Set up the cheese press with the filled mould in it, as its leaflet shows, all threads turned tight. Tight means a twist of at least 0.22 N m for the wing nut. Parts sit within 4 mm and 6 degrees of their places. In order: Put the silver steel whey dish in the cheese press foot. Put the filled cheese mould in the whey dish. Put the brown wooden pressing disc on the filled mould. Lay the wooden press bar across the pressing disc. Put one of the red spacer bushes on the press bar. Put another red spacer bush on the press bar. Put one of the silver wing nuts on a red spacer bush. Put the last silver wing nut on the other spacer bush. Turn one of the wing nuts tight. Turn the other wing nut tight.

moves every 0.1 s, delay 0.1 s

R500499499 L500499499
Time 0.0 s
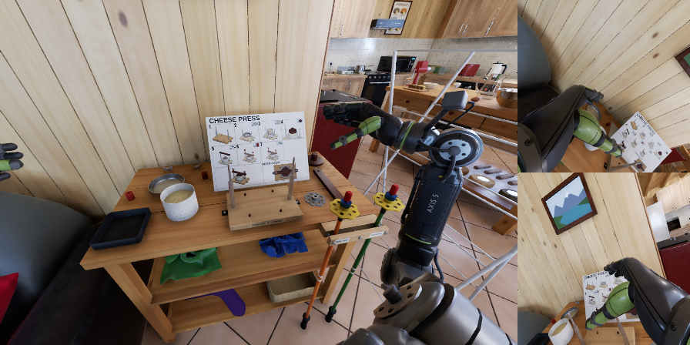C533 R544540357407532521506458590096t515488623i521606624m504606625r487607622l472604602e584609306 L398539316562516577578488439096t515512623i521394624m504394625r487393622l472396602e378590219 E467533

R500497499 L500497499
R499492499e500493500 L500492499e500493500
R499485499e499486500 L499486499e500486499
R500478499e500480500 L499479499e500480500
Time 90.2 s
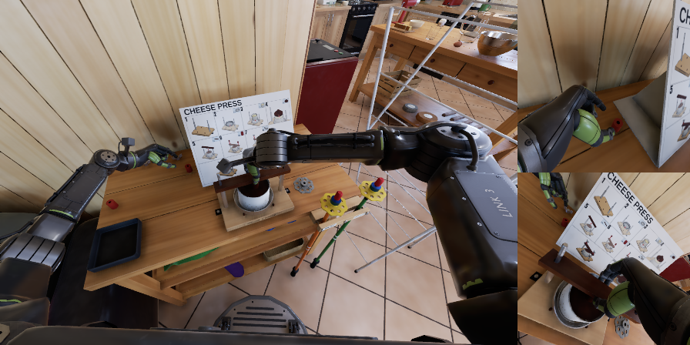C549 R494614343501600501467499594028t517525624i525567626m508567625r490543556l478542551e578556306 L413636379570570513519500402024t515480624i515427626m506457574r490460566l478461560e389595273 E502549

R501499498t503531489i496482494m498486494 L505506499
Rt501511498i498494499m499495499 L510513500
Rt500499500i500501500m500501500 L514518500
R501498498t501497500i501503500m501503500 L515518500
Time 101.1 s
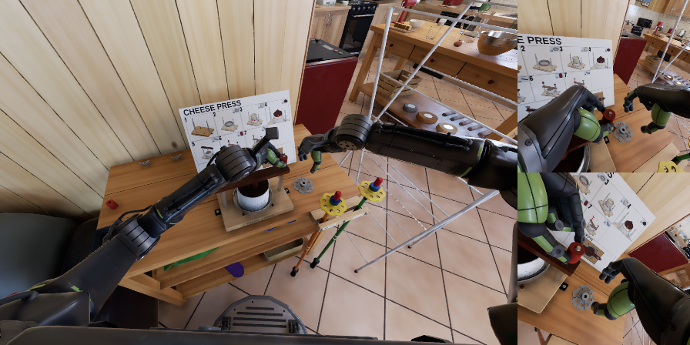C549 R540613357500600500467500594047t515516624i524578625m507578626r490540566l479539560e609556287 L516609351570570515522500402010t516471624i516438625m506455563r490457555l478458551e425609289 E502549

L499507499
L499503499
hold
hold
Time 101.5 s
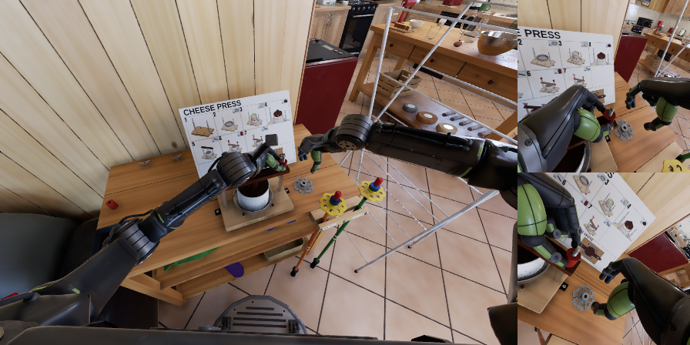C549 R540613357500600500467500594047t515516624i524578625m507578626r490540566l479539560e609556288 L516612352570570515522500402010t516471624i516438625m506455563r490457555l478458551e425610288 E502549

Lt500494498i500507498
L499499499t499500500i500501500
Lt500502500i500498500
L499498499t500504500i500496500
L498494498t500509500i500489500m500500502r500501502l500501501
L497488498i500489500m500502507r501504504l501502505
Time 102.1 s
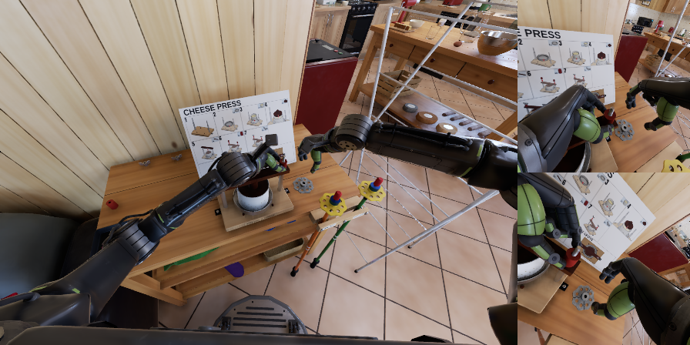C549 R540613357500600500467500594047t515516624i524578625m507578626r490540566l479539560e609556288 L516611351569570515522500402017t516476624i516433626m506455563r490457556l478458551e425609288 E502549

L495482498t499505500i499493500m500502507r500501505l500501503
L494479498m500501508r500501503l501501506
L491481499m500500505r500500506l501501504
L485484501500498500500i500501500m500500504
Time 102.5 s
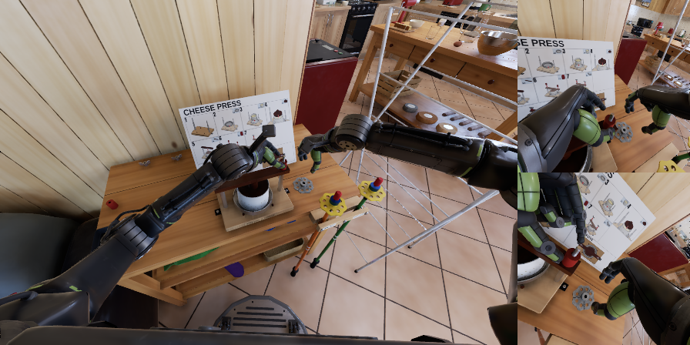C549 R540613357500600500467500594047t515516624i524578625m507578626r490540566l479539560e609556288 L513604351570570515522500402025t515481624i515426626m506457572r490459561l478460557e424607290 E502549

L470492504500495500500r500500504l500500502
L457501506500493500500r500500502l500500501e471498489
L451506506500491500500l500500501e466499484
L450506505500491499500e468499482
